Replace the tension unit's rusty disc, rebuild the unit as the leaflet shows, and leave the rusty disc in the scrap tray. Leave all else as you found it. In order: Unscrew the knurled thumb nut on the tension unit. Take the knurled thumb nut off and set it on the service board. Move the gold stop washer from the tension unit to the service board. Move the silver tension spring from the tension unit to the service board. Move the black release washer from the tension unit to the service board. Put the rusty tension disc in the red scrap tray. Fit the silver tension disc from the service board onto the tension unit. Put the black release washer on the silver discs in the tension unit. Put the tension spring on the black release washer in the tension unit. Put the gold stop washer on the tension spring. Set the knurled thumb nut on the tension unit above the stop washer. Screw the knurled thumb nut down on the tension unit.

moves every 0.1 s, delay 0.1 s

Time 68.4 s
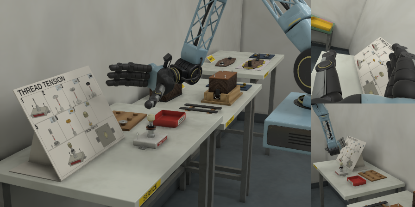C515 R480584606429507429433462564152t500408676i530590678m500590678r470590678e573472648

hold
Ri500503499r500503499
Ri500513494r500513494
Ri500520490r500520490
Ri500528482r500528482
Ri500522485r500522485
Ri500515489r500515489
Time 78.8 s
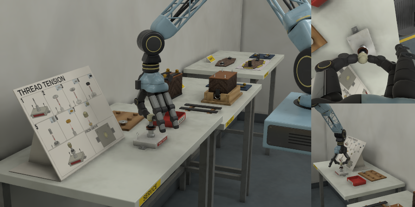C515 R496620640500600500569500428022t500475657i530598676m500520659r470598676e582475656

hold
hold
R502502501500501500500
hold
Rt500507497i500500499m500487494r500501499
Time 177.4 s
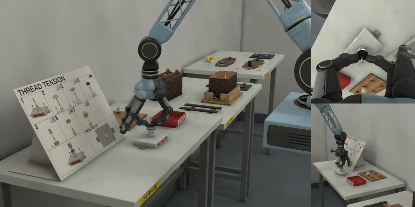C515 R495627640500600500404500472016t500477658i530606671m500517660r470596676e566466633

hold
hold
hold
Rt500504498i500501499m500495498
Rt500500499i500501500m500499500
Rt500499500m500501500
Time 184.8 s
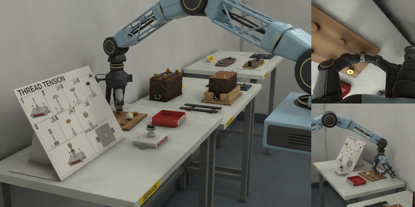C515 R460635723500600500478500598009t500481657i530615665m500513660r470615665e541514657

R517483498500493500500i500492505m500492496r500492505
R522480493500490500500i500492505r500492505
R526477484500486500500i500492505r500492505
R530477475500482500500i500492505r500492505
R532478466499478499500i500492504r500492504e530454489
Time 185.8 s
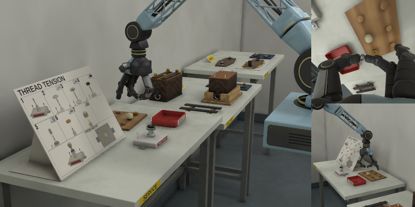C515 R486617698499600501424499565008t500481657i530595676m500513660r470595676e565476646

R522491447499469499500
R520493446499470499500
R518494444499470499500
R515496444499471499500
R512498445499473499500e513485486
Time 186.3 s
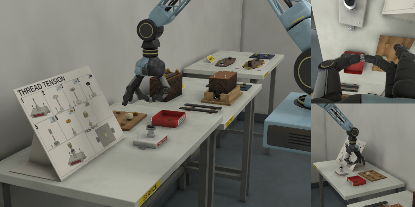C515 R497612670500600501401499516008t500481657i530594676m500513660r470594676e575463636

R508500447499476499500
R502502452499480500500
R498505457499484500500
R492507468499488499500
R490507477499492499500
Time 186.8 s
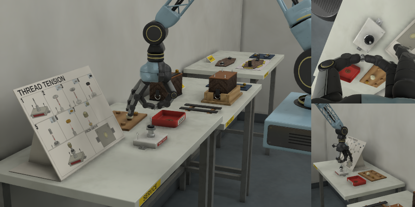C515 R499613646499600501402500479008t500481657i530594676m500513660r470594676e576459630

R489506486499495500500
R492504493499497500500
R496502498
hold
R500500500
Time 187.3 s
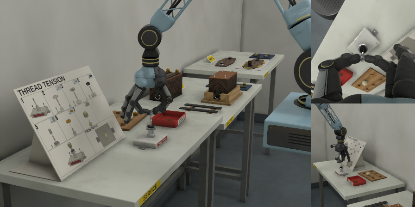C515 R496616640500600500404500472008t500481657i530594676m500513660r470594676e573461631

hold
hold
R499501500
R499502500
R499503500
R500503500
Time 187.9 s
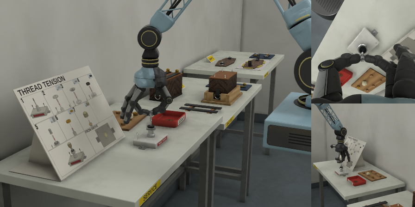C515 R495616640500600499404500472008t500481657i530594676m500513660r470594676e572461631

R500503500
R500503500
R500503500
hold
hold
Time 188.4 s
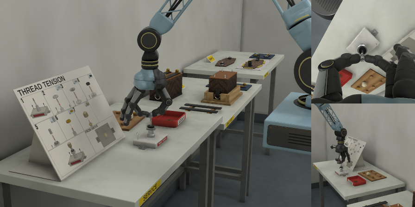C515 R495618640500600499404500472008t500481657i530594676m500513660r470594676e571462631

hold
R501504500501500500500
R501507500
R500511500
R500513500
R500513500
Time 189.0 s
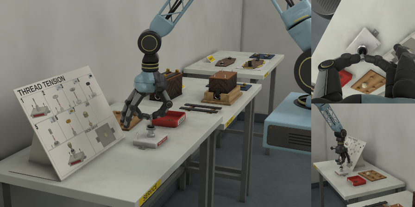C515 R495621640500600500404500473008t500481657i530594676m500513660r470594676e569464632

R500510499
R500506500
R500505500
hold
hold
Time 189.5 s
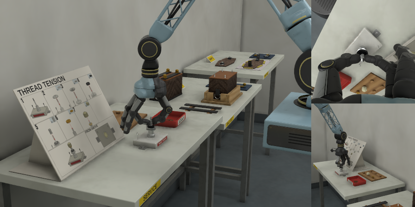C515 R495625640500600500404500472008t500481657i530594676m500513660r470594676e567465633

hold
hold
Rt500502499m500496498
Rt500500501m500499500
Rt500499500m500501500
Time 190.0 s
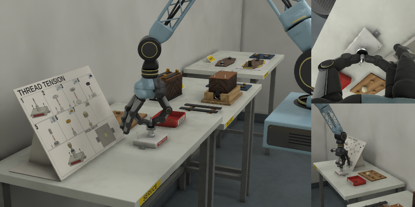C515 R495625640500600500404500472009t500481657i530594676m500513660r470594676e567465633

Rt500499500
Rt500499500m500501500
Rt500498500m500501500
Rt500494500i500502499m500505500r500502499
Rt500491500i500515492m500510500r500515492
Rt500494500i500517491m500508500r500520489
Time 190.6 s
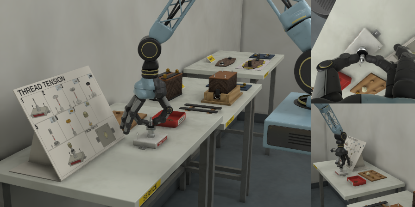C515 R495625640500600500404500472020t500476658i530598675m500519660r470598675e567465633

Rt500498500i500517490r500517490
Rt500501500i500515489r500515490
Ri500513490r500512491
R500498500i500510492r500509493
R500495500
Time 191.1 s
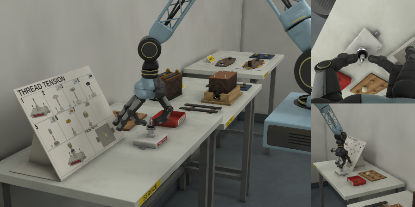C515 R495625640500600500404500472027t500474658i530620660m500524660r470621660e567465633

R501489500i500503498r500502498
R501484500
R500481500
R500481500r500503497
R502484502499501500500
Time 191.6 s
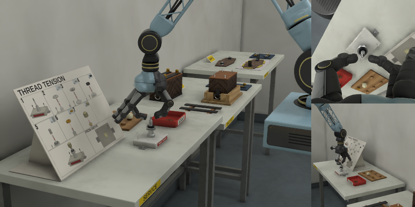C515 R496618640500600500404500472026t500474658i530625657m500524660r470622660e571461630

R506488506500503500500
R509491514500507500500
R509492522500510500500e511498506
R506493532500514500500
R503495541500518500500
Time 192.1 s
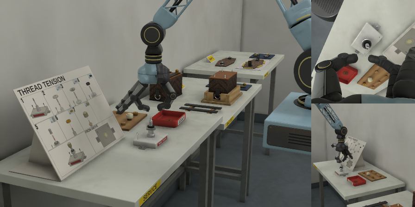C515 R499613649500600500401500486026t500474658i530624657m500524660r470622659e577459631

R499498547500523500500
R497501552500527500500
R495503555500530500500
R492504555500532500500
R490506554501534500500
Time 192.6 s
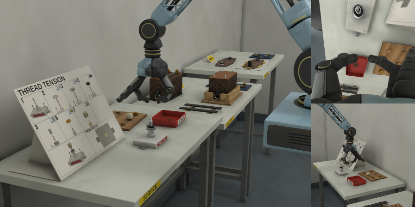C515 R497613672500600499404500528026t500474658i530624657m500524660r470622659e575464637

R489509554501534500500
R487511553502533501500
R485512553501533501500
R484514550501531501500
R483517546501528500500
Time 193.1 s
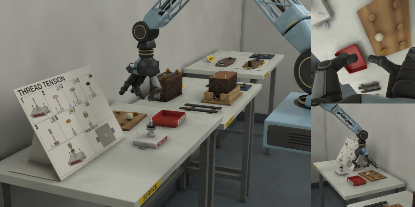C515 R490619702500600499441501580026t500474658i530624657m500524660r470622659e563479648

R483519539502523500500
R482520531502519500500
R484519522501514501500
R485518514501511501500e488522510
R489515508501507501500
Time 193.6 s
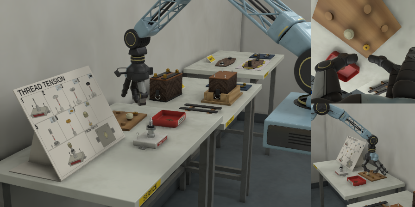C515 R481628717500600499469501595026t500474658i530624657m500524660r470622659e553494655

R493511503501504500500
R496507500501502500500
hold
hold
R500499500
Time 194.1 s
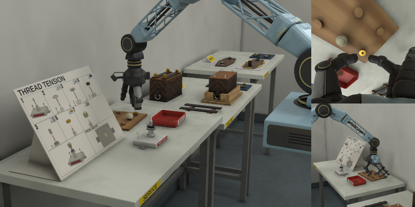C515 R479632717500600500474500596026t500474658i530624657m500524660r470622659e551497655

hold
hold
R500504499
R500508499
R500511499
R500510500
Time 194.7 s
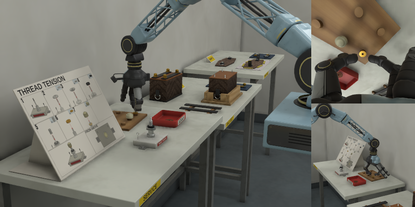C515 R479634717500600500473500596026t500474658i530624657m500524660r470622659e551497655

R500508500
R500507500
hold
hold
hold
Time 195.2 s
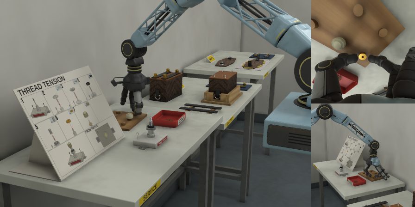C515 R479637717500600500473500596026t500474658i530624657m500524660r470622659e550499656

Rt500502500m500498500r500503498
Rt500505500m500495500
hold
Rt500504500m500495500
Rt500503500m500495500
Rt500503500m500495500
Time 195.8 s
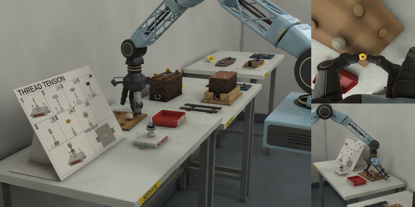C515 R479637717500600500473500596016t500479658i530624657m500518660r470624657e550499656

Rt500503500m500495500
Rt500499500m500499500
Rt500501498i500499501m500496497r500498502
Rt500504497i500496504m500493496r500493506
Rt500506497i500491507m500491495
R500497500t500506497i500491507r500492506
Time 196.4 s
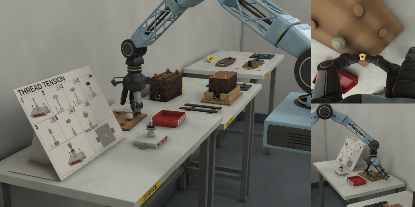C515 R479637717500600500473500596013t500479658i530622659m500515660r470621660e550499656

R500493499t500507497i500492506m500490496r500492506
R503488499500498500500i500492506r500492506
R507486498500496500500i500492505r500492505
R511482495500493500500i500492505m500490495r500492505
R514478488499489500500i500492505r500492505
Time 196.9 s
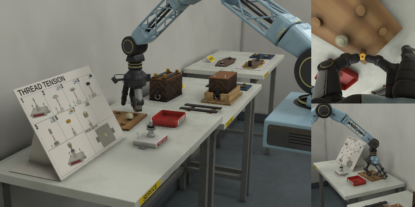C515 R481633716500600500470500595012t500479658i530609669m500515661r470609669e553494655

R517476478499485500500i500492505r500492505
R518476470499481500500i500493504r500492505
R517478460500476500500
R517480454500472499500
R517482449499469499500
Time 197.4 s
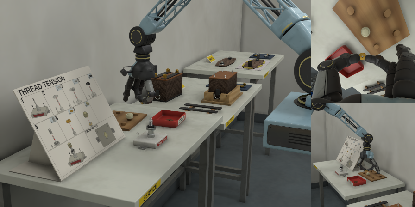C515 R489621702499600501440499580012t500479658i530599675m500515661r470599675e563478647

R515484448499467499500i500498501
R514487446499466499500e523476485
R511489445499466499500e521479486
R510492444499466499500e517481485
R508494444499467499500
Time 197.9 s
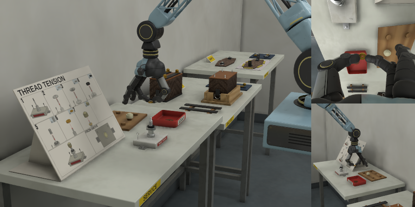C515 R496614675500600501406499533012t500479658i530598676m500515661r470598675e574465638

R506496445498470499500
R503498448498473499500
R500501454499478500500
R498503460499482500500
R495505469499487500500
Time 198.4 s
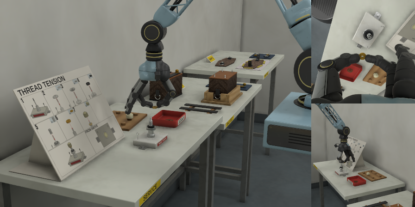C515 R499613651500600500401500489012t500479658i530598676m500515661r470598675e577460632

R492507477499490500500
R491507486500493500500
R493506493
R497503498500499500500
hold
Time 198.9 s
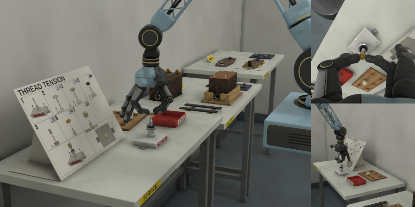C515 R496616640500600500404500472012t500479658i530598676m500515661r470598675e572461630

R500500500
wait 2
R500501500
R500502500
R499503500
R500503500
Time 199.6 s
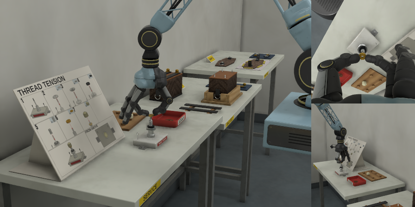C515 R495617640500600500404500472012t500479658i530598676m500515661r470598675e572461631

R500503500
R500503500
R500503500
R500503500
hold
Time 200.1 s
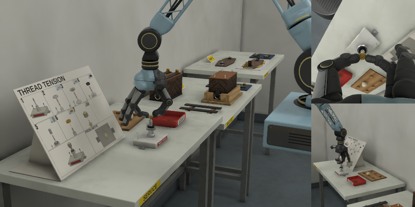C515 R495618640500600500404500472012t500479658i530598676m500515661r470598675e571462631

hold
hold
R500502500
R500505500
R500506500
R500505500
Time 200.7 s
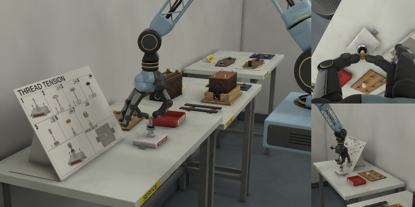C515 R495620640500600500404500472012t500479658i530598676m500515661r470598675e570463632

hold
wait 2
Rt500505497m500492496
Rt500502499m500497499
Rt500499500m500501500
hold
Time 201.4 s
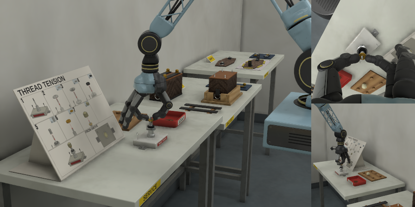C515 R495621640500600500404500472013t500479658i530598676m500515661r470598675e570463632

Rt500498500m500502500
Rt500498500i500503498m500503500r500503498
Rt500495500i500515491m500506500r500514491
Rt500493500i500520487m500509500r500520487
Rt500490500i500519487m500511500r500519487
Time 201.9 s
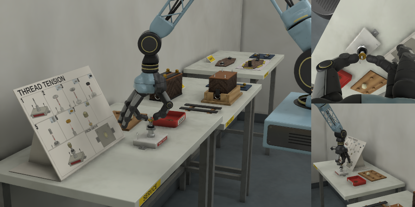C515 R495621640500600500404500472023t500475658i530609669m500521661r470609669e570463632

Rt500493500i500514490r500514490
Rt500496500i500509493r500508493
Rr500505496
Ri500502498
Rr500504496
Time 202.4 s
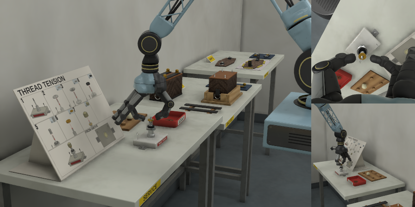C515 R495621640500600500404500472037t500468658i530624658m500529661r470622659e570463632

Ri500501499r500502498
R500497500
R500492500500499500500r500503497
R500486501500498500500
R499483503500497500500
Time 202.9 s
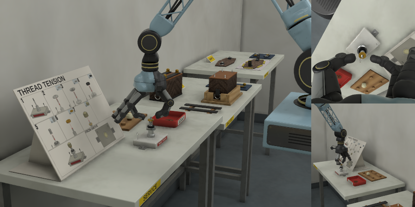C515 R495618640500600500404500471038t500468658i530624657m500529661r470622659e571462631

R496484512500492500500
R493487521500485499500
R489492532499478499500
R486495538499472500500e506518533
R485499544500465500500e506523539
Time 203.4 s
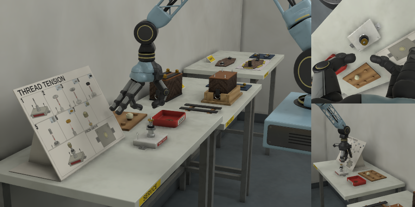C515 R491612652500600499417500444038t500468658i530624657m500529661r470622659e575465639

R484502546500460500500
R484505546500457500500
R484507545500457500500
R485508543500458500500
R485509542500459500500
